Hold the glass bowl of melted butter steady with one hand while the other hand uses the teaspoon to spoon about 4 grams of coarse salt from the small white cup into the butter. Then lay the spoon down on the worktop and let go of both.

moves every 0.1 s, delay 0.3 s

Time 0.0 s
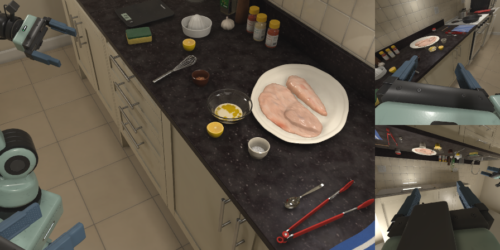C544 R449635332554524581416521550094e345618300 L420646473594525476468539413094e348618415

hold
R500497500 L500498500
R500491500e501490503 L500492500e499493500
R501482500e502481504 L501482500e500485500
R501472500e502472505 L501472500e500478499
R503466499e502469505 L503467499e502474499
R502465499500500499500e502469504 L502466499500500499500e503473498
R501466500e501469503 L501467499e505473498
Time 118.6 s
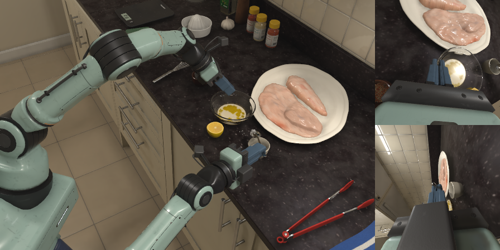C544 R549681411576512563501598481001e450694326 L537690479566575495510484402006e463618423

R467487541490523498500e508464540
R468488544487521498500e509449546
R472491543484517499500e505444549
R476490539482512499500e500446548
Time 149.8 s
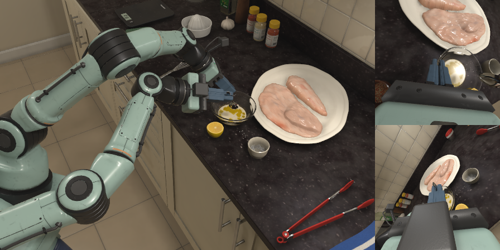C544 R531664439592533523498560420001e450660358 L538690478566575495510484402006e462617423

R504509432515513504500e509521449 L500497500
R505509426514512503500e507521442 L499491500500500500511
R505509422513511503500e504521440 L498482499
R505509421512511503500e500521440 L498473497500501500515
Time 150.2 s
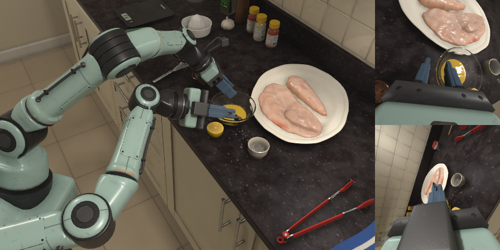C544 R532666423593534514483574435001e454664346 L538690478566575495510484402036e462617423

R505510421512511503500e496521442 L501471487501503499500
R505510422512510503500e493521444 L507474474502506499516
R504509432511509503500e491518452 L513481458503510498500
R503506445509507502500e492514463 L518488446504513497505
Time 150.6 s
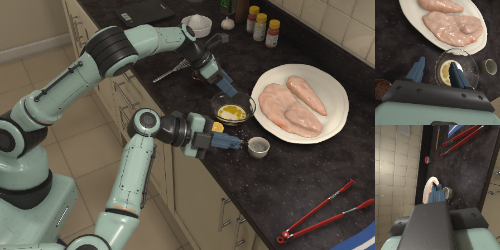C544 R533668400593535508473582450001e456671328 L537686478566575495510484402062e461615422

R502505464506505502500 L521494438505515497500
L522499435505515497504e497495471
R501501493 L522503433505516497500e499499472
L521509433505516497503e501502473
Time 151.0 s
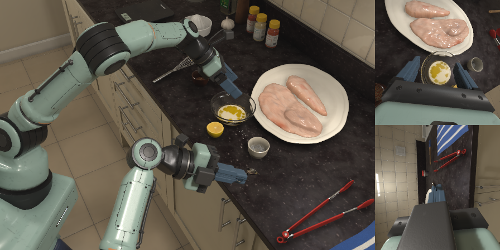C544 R534671377593537503466587464001e453677311 L540679468567574491501487401083e458611417

L520512434505516497500e501504475
R500499500 L519514436505515497500e503506476
L516514443505514497500
L513512454504511498500
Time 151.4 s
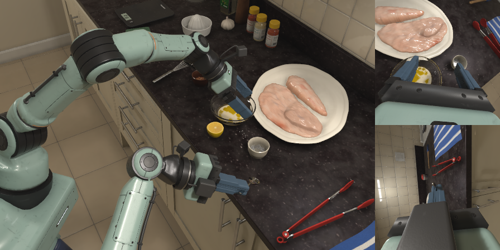C544 R534672372592538502464587467001e452678308 L547679447567572484484493402090e457610409

L509508469503508498500
L505504484501504499500
hold
hold
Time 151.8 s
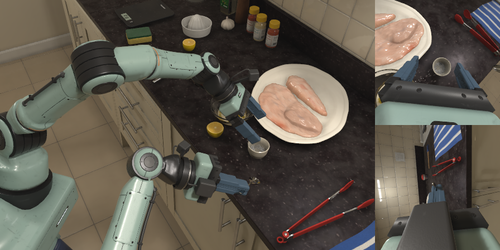C544 R534672372592538501464587467001e452678308 L552684428567571477469499405090e458611402

hold
L500501500500500500497
L501505500
L501512499500500500496
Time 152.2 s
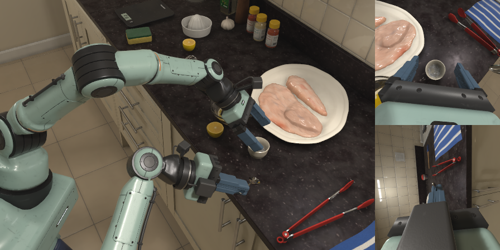C544 R534672372592538501464587467001e452678308 L553685424566571476465500406090e458612401

L503521499
L504527499500500500497
L505530498
L504528498e512516498
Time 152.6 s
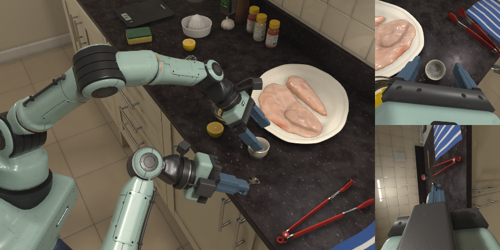C544 R534672372592538501464587467001e452678308 L554686424566571475465500406083e459613401

L503522498
L502516499
hold
L501505500
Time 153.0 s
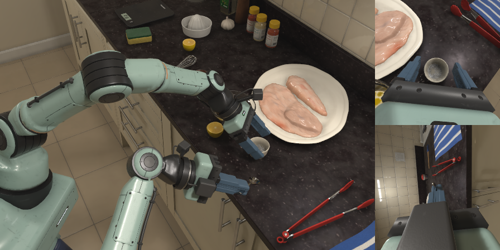C544 R534672372592538501464587467001e452678308 L555695424566571475465500406080e462617401

hold
hold
hold
hold
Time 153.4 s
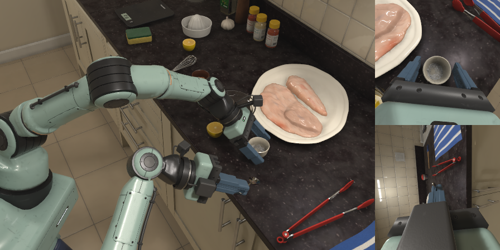C544 R534672372592538501464587467001e452678308 L556699423566571475465500406080e464619400

L500500500500500500468
hold
hold
hold
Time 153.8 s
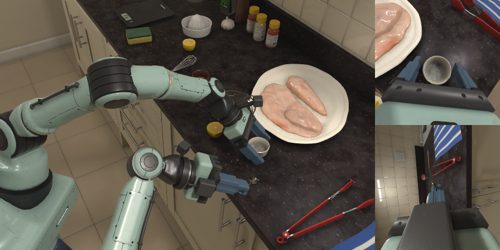C544 R534672372592538501464587467001e452678308 L556699423566571475465500406080e464619400

hold
hold
hold
L500495500503500499500
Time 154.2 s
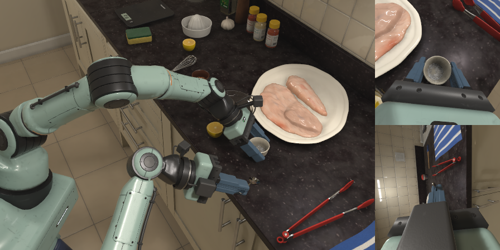C544 R534672372592538501464587467001e452678308 L556699423566571475465500406059e464619400

L500491500507500499500
L500485500513500497500
L500483500518500497500
L500483500522500496500
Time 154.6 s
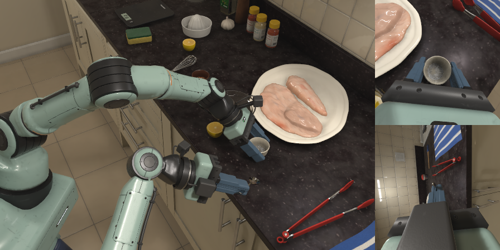C544 R534672372592538501464587467001e452678308 L556699423566571476465500406059e464619400

L500486500525500495500e486496467
L500488500526500495500e487500465
L500490500525500495500e489503465
L500491500520500496500
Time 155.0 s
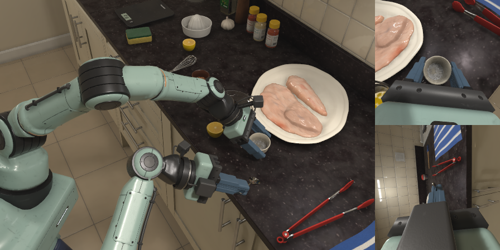C544 R534672372592538501464587467001e452678308 L556694423569572487465517408059e460616395

L500494500514500497500
L500496500504499499500
L500497500494499501500
L500496500485500503500
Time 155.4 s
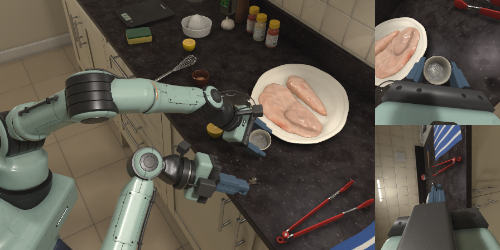C544 R534672372592538501464587467001e452678308 L556691423573569506467543416059e456616385

L500496500479500504500
L500496499476500505500
L500495500475500505500
L500494499475500505500e508499529
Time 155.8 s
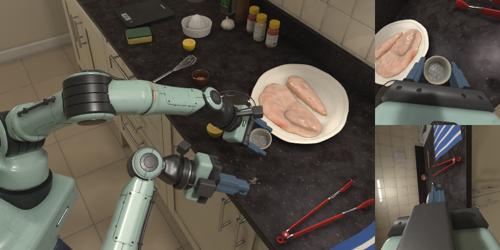C544 R534672372592538501464587467001e452678308 L556689423573569506468542415059e456615385

L499494500475500505500e509502528
L499494499475500505500
L500494500475500505500
L500493500475500505500
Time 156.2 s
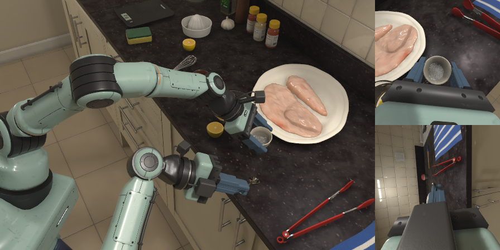C544 R534672372592538502464587467001e452678308 L556688423569572488466517408059e458613395

L500493500475500505500
L500492500474500504500
L500492500474500504500
L500492500474500504500
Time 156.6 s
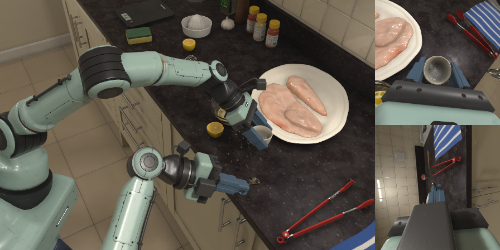C544 R534672372592538502464587467001e452678308 L556686423565570469466489407059e461615404

L500492500475500505500
L500491500475500505500e510517523
L500492500475501505500
L500492500475500505500
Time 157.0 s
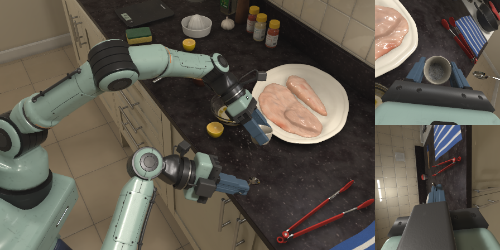C544 R534672372592538502464587467001e452678308 L556684423561561450467462413059e464618413

L500492500475500505500
L500491501475500505500
L500491501475500505500
L500491501474500505500
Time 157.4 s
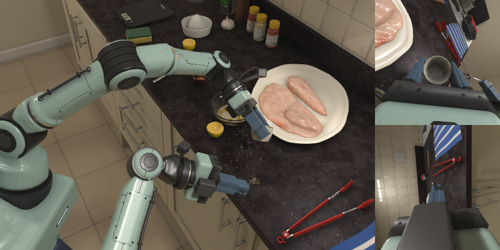C544 R534672372592538501464587467001e452678308 L556682423558549435470439427059e467623420

L500491501475500504500
L499493501480500503500
L500495501486500502500
L500497500492500501500
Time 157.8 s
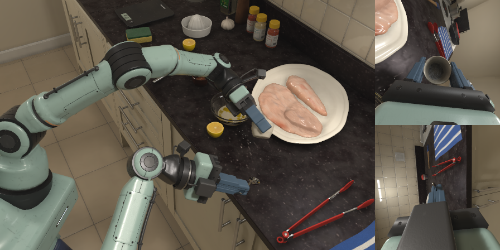C544 R534672372592538501464587467001e452678308 L556679423555533424474419447059e469628427

L500499500497500501500
L500501499504500499500
L500503500510500498500e500493490
L500505499517500497500
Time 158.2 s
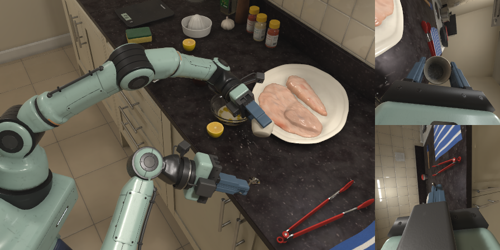C544 R534672372592538501464587467001e452678308 L556677423555520419477410463059e469632431

L500507499521500496500
L500508499524500496500
L499509500525500495500
L499509500525500495500
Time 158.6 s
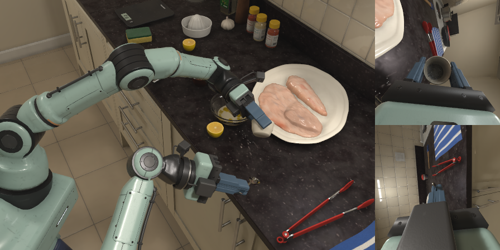C544 R534672372592538501464587467001e452678308 L556678423555525420475414456059e469631429

L499509500525500495500
L500510500525500495500e493485476
L500512500526500495500
L500516500526500495500
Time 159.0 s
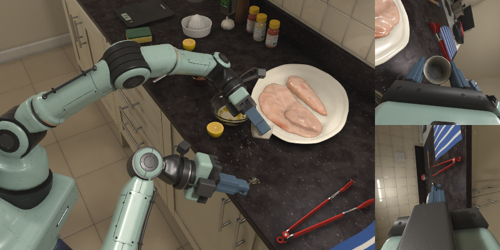C544 R534672372592538501464587467001e452678308 L556680423557542429471429435059e468625424

L500518499525500495500
L500520499525500495500
L500521499525500495500
L500521499525500496500e496496471
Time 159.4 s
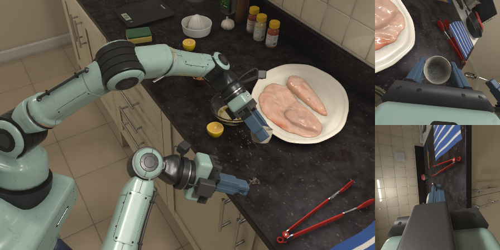C544 R534672372592538501464587467001e452678308 L556684423560556443468451419059e465620416

L500521499524500496500e497498471
L500520500521500496500e499501474
L500520500516500497500
L500517500511500498500
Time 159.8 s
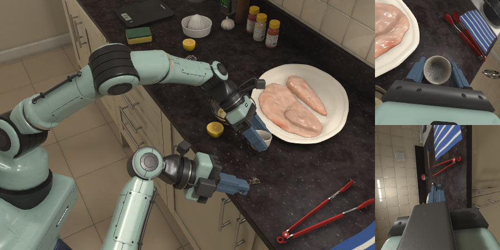C544 R534672372592538501464587467001e452678308 L556690423563566459466477409059e464618408

L499514500507500499523
hold
hold
hold
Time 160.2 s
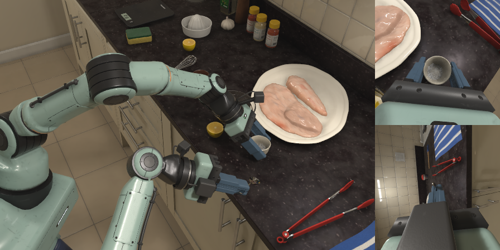C544 R534672372592538501464587467001e452678308 L556697422566570473465497406059e464618401

hold
hold
hold
L500494500
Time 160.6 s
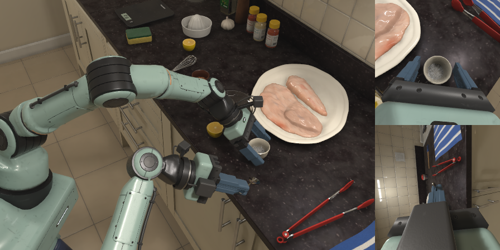C544 R534672372592538501464587467001e452678308 L556699423566571475465500406082e464619400

L499486501500500500497
L498473502
L495464506500499500492
L492462517499496501500e485481504
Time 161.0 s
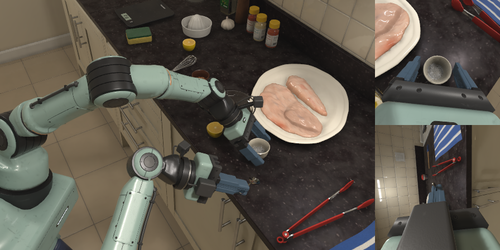C544 R534672372592538501464587467001e452678308 L556699423566571475465500406082e464619400

L488465530498493501491e486483508
L484471547496489502500e489487514
L482476558495486503492
L480481565495485503500
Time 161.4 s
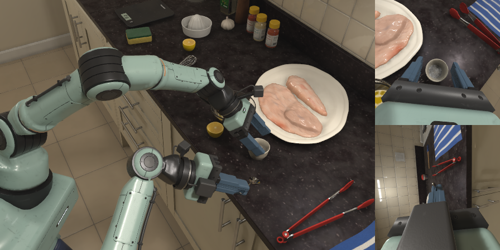C544 R534672372592538501464587467001e452678308 L554689424566571476466500406071e460614401

L479485568495484503492
L477490569495484503500
L476494569495484503494e502501526
L476498569495484503500e504505526
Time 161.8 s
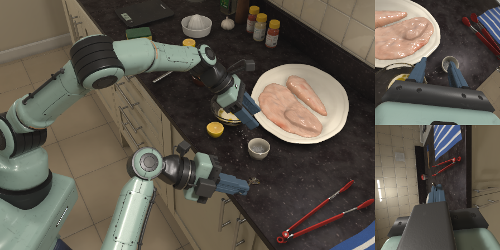C544 R534672372592538501464587467001e452678308 L549681440567572481479495402054e457610406

L477500567495484503500e506507525
L480501556495487503500e505507523
L484500543497490502500
L490500526498494501500
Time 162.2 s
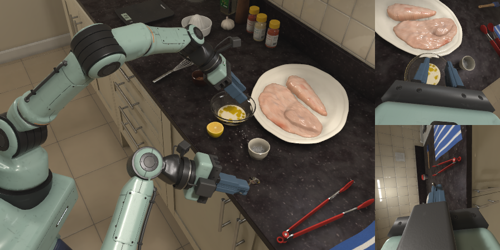C544 R534672372592538502464587467001e452678308 L542678462567573489496489401040e457609415

hold
hold
L500500501
hold
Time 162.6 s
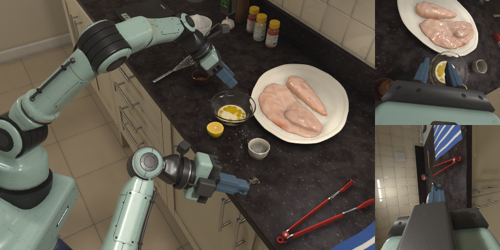C544 R534672372592538501464587467001e452678308 L537678477567574494509485402040e458611421

hold
R502500508498500500500 L501505499500500500494
R504499518496499500500 L503511499500500500492
R509499535493498501500e508487532 L504519499
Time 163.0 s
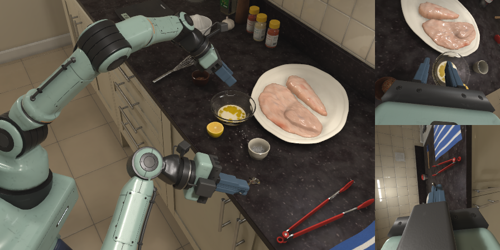C544 R534672372592538501464587467001e452678308 L536678478567574495510484402040e458612422

R512498548491497501500e509483546 L505525499
R514498559489496502500e508480557 L504527499
R515498564488495502500e505477564 L503524499
R515498565487495502500e500476568 L501518500
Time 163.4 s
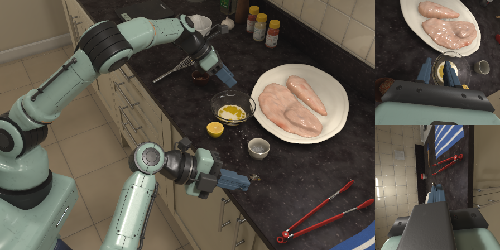C544 R536672377592539501464586464001e453676312 L537681478567574495510484402032e459613422

R515498563488495501500e496476569 L500513500500500500497
R512498554489496501500e492480561 L500508499500500500497
R509498541492497501500 L500504500
R505499525
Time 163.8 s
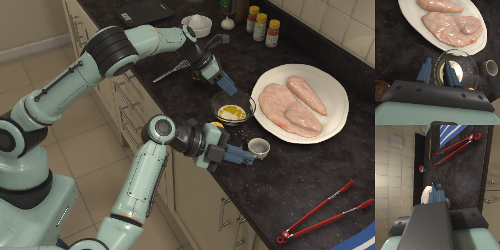C544 R541671395591541500464580452001e456669331 L538688478567574495510484402032e462616423

hold
hold
L500500500500500500471
hold
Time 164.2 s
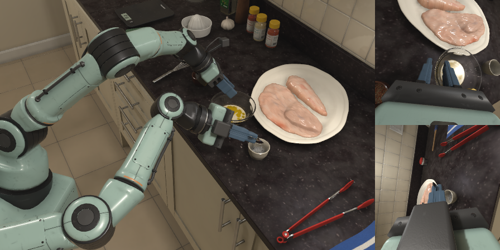C544 R544671410591542499465574443001e453664348 L538690478567574495510484402029e462617423

hold
hold
hold
hold
